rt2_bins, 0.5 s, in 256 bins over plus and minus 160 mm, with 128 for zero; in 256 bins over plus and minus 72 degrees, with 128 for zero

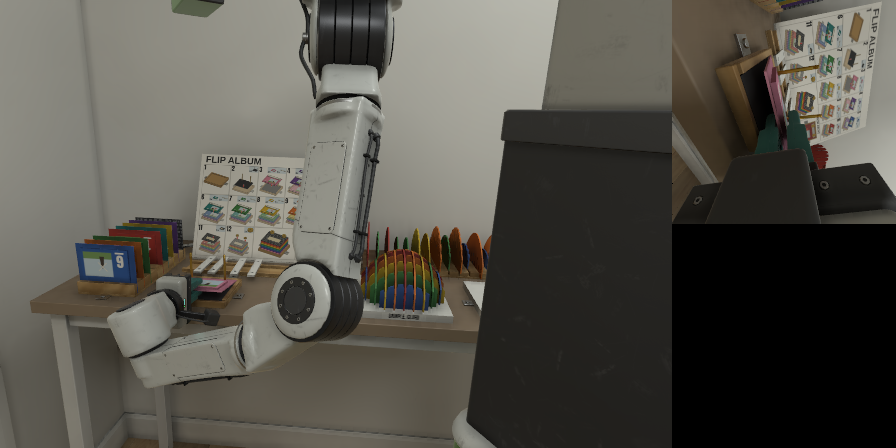R 644 177 7, 83 -54 -12, 10 -7 99, 12. Base. Camera -217 330 372, 84 -49 -25, -49 -87 4

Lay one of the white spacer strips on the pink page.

0 106 143 128 128 128 128 222 128 128 128
